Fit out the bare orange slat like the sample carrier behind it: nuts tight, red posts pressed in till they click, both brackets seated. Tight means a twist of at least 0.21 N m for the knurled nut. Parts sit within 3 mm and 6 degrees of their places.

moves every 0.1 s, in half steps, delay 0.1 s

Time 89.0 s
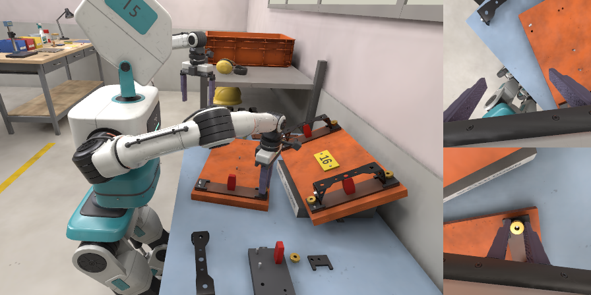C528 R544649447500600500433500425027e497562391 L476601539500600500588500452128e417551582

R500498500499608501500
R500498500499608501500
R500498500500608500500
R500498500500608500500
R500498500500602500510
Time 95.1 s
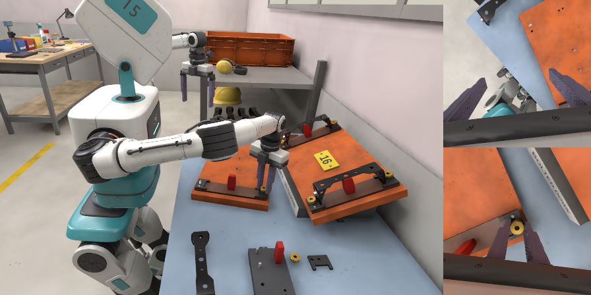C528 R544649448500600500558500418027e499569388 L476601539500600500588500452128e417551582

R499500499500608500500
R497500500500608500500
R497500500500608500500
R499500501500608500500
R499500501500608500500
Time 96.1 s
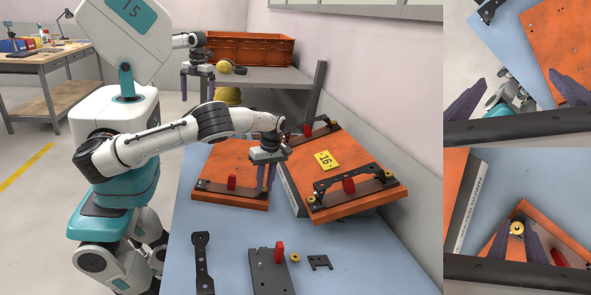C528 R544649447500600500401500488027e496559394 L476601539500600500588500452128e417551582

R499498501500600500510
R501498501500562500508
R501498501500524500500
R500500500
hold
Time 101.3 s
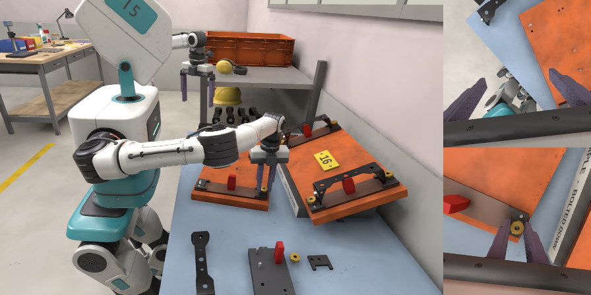C528 R544649448500600500599500488027e500572387 L476601539500600500588500452128e417551582

R500500500500610500500
R500500500500610500500
R500500500500608500500e495480510
R500498500500608500500
R500498500500608500500
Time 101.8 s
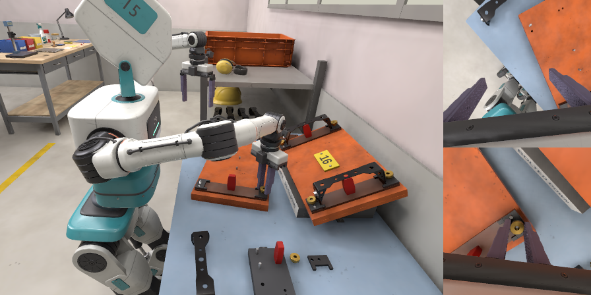C528 R544649447500600500541500409027e499568389 L476601539500600500588500452128e417551582

R500498500500608500500
R500498500500608500500
R500498500500608500500
R500498500500608500500
R499498501500610500500
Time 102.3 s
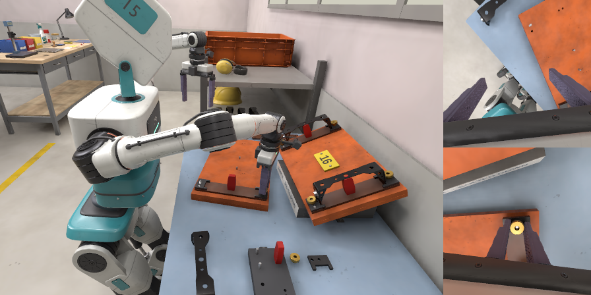C528 R544649447500600500443500418027e498564391 L476601539500600500588500452128e417551582

R499498501500610500500e492476515
R500498500500608500500
R500498500500608500500
R500498500500608500500
R500498500500600500510
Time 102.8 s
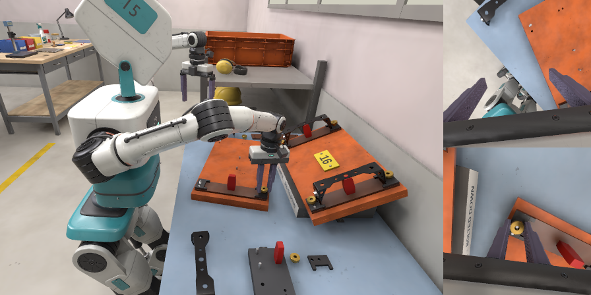C528 R544649447500600500400500508027e496558394 L476601539500600500588500452128e417551582

R500498500500564500508
R500498500500524500500
hold
hold
R500500500
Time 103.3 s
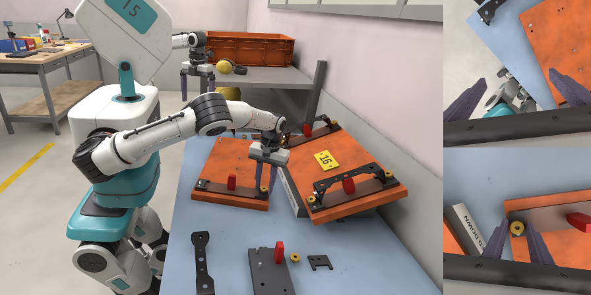C528 R544649447500600500411500545035e495557395 L476601539500600500588500452128e417551582

hold
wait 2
R500500500500454500500
R500500500500408500500
R500502500500392500500
R500502500500392500500
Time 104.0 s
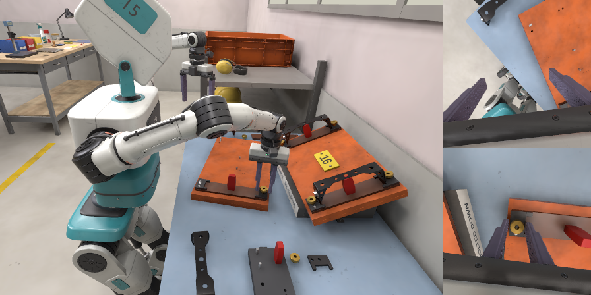C528 R544649447500600500400500502035e497560393 L476601539500600500588500452128e417551582

R500500500500392500500
R501500499500392500500
R500500500500390500500
R500500500500390500500e502510493
R500500500500392500500
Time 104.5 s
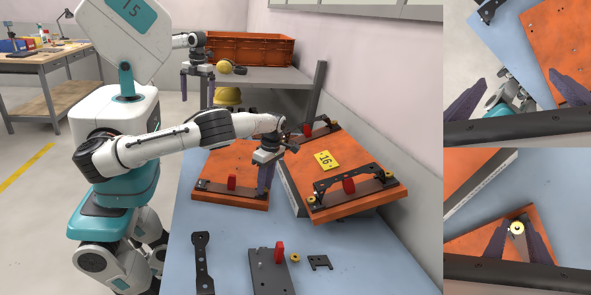C528 R544649448500600500447500415035e498565390 L476601539500600500588500452128e417551582

R500500500500392500500
R500500500500392500500
R499500501500392500500
R500500500500392500500
R500502500500390500500
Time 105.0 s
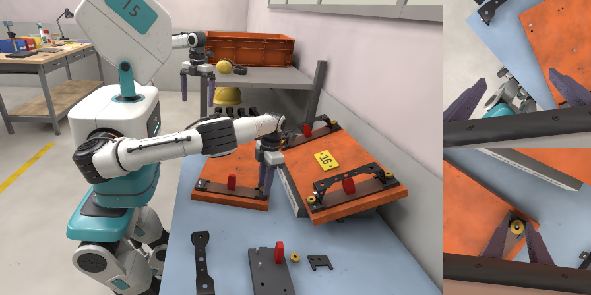C528 R544649448500600499546500411035e500569388 L476601539500600500588500452128e417551582

R500502500501390501500
R500500500501392501500e502508496
R500500500500392500500
R500498500500392500500
R500500500500392500500
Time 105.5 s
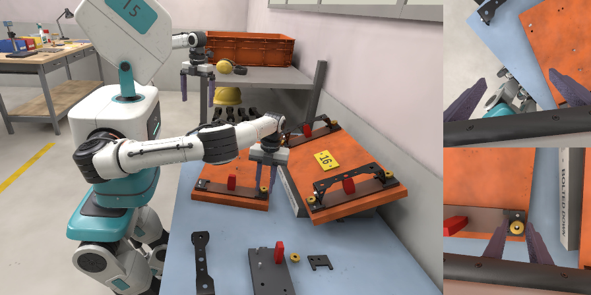C528 R544649448500600500600500495035e500573387 L476601539500600500588500452128e417551582

R500500500500392500500
R499500499500390500500
R500500500500390500500
R500502500500392500500
R500500500499392501500e500506500
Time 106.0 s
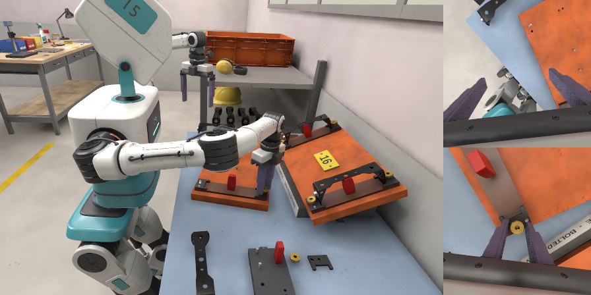C528 R544649448500600500555500583035e501576385 L476601539500600500588500452128e417551582

R500500500499392501500
R500500500500392500500
R500500500500392500500
R500500500500398500465
R500500500500438500500
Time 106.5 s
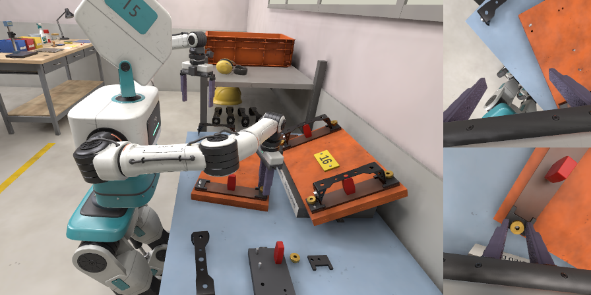C528 R544649447500600500458500591035e501579385 L476601539500600500588500452128e417551582

R500500500500486500500
R500502500500542500500
R500502500500586500500e500486506
R500502500500602500500
R500502500500604500500
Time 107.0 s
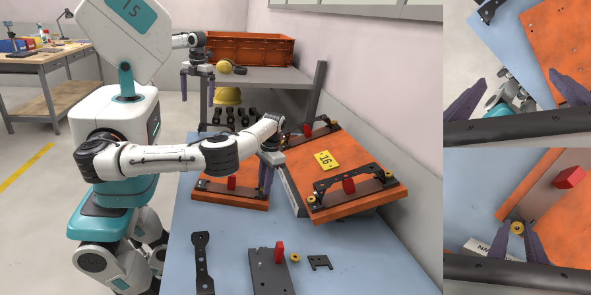C528 R544649447500600500481500598027e501577386 L476601539500600500588500452128e417551582

R500502500500606500500
R500502500500606500500
R500500500500604500500
R500500500500604500500
R500500500500604500500e498488504
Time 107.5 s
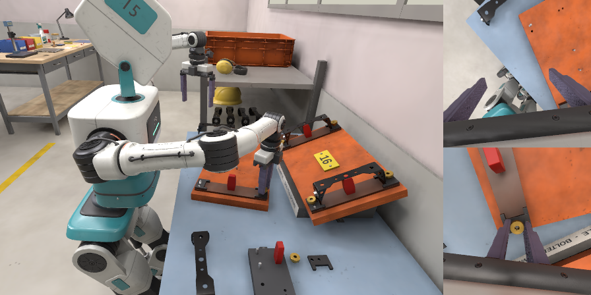C528 R544649448500600500572500569027e501575386 L476601539500600500588500452128e417551582

R500500500500604500500
R500500500500606500500
R500500500500606500500
R500500500500604500500e497484505
R500500500500604500500
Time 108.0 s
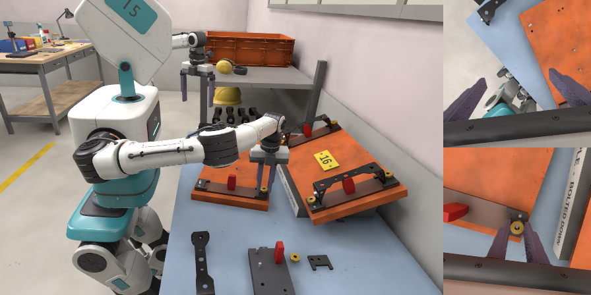C528 R544649448500600500597500477027e500572387 L476601539500600500588500452128e417551582

R500500500500606500500
R500500500500606500500
R500500500500606500500
R500500500499606499500
R500500500500608500500e494480508
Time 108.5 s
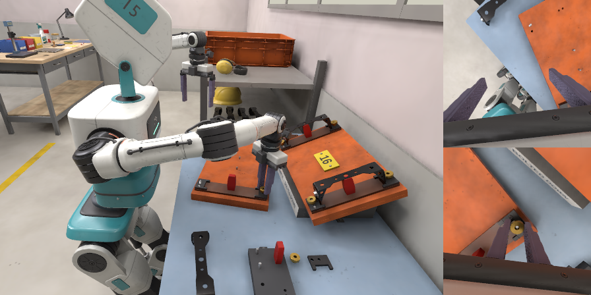C528 R544649447500600500534500406028e499569388 L476601539500600500588500452128e417551582

R500500500500606500500
R500500500500606500500
R500500500500602500500
R500500500500572500500
R500500500500542500500
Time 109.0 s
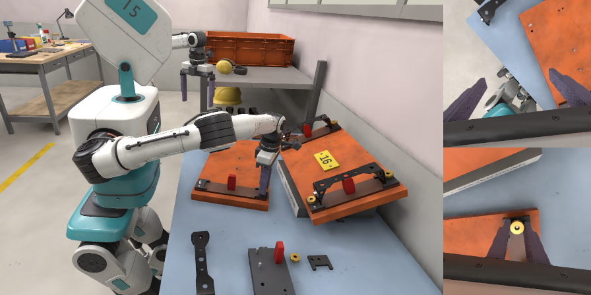C528 R544649448500600500444500417028e498564390 L476601539500600500588500452128e417551582

R500500500500522500500
R500500500500512500500
hold
hold
R500500500500502500513
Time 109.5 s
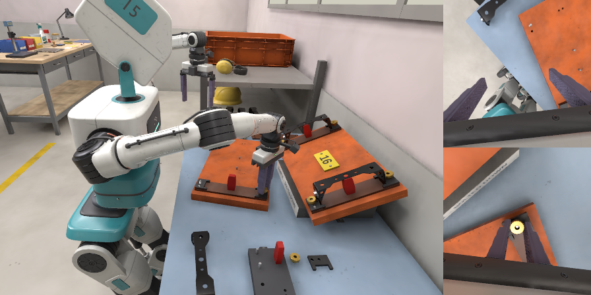C528 R544649448500600500432500427027e498564390 L476601539500600500588500452128e417551582

hold
hold
hold
hold
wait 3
R500488500
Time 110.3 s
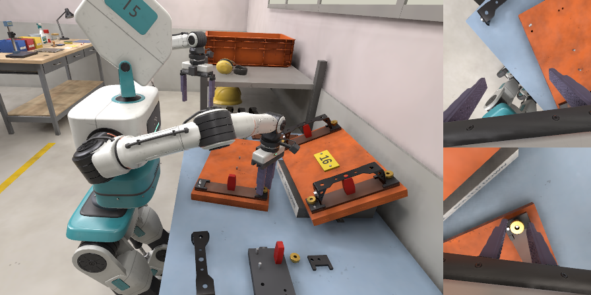C528 R544649448500600500431500427040e498564390 L476601539500600500588500452128e417551582

R500476497500498500506
R504462483500492500500
R508454464499484501500
R514462434500474500500
R520476411500466500500
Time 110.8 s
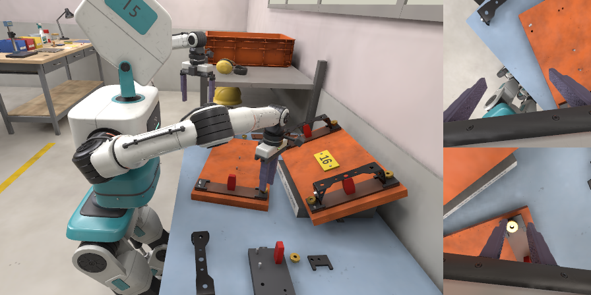C528 R545640439500600500441500419040e496560384 L476601540500600499588500452128e417551582

R520488399500460500500
R520496399500456500500e485502438
R520500399499454501500e485508444
R522500398499452501500e485514447
R523504397500454500500
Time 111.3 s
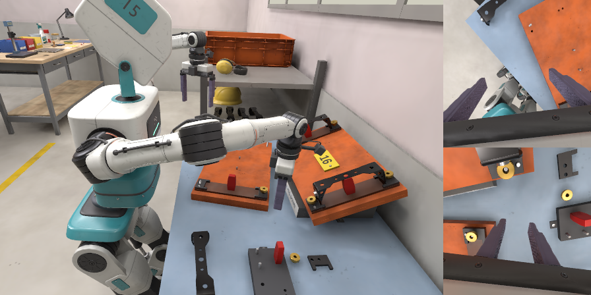C528 R551638411500600500479500402046e492563367 L476601539500600499588500452128e417551582

R523508399500454500500
R520514402499456499500
R518522409499462499500
R516534427497470500500
R512540450499478501500
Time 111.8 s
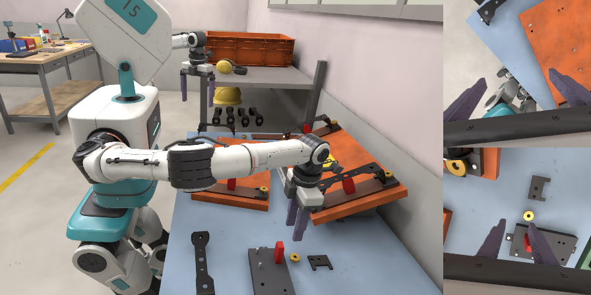C528 R557644386500600500516500401046e489569356 L476601539500600500588500452128e417551582

R506534473500486500500
R502522490
R500510497499498499500
R501504499
hold
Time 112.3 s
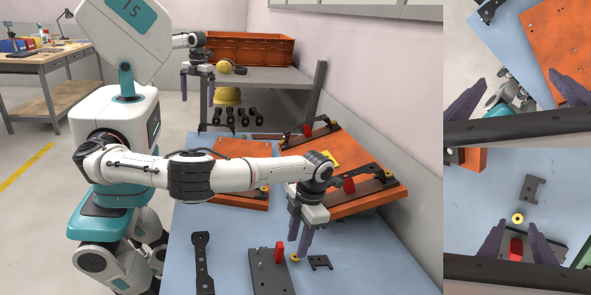C528 R558649383500600500523500403046e489572354 L476601539500600500588500452128e417551582

hold
hold
R501510501
R504522502
R504540502
R503550500
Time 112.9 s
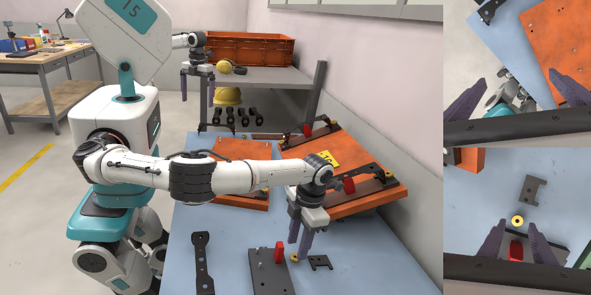C528 R558654383500600500523500403046e490574355 L476601539500600500588500452128e417551582

R503542500
R500528500
R500514500
R500504500
hold
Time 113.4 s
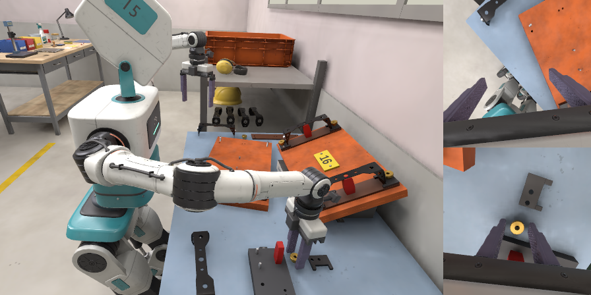C528 R558661383500600500523500403046e490578355 L476601539500600500588500452128e417551582

hold
R500500500500500500460
R500500500500500500460
R500500500500500500460
hold
hold
R500500500500500500473
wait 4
R500496500
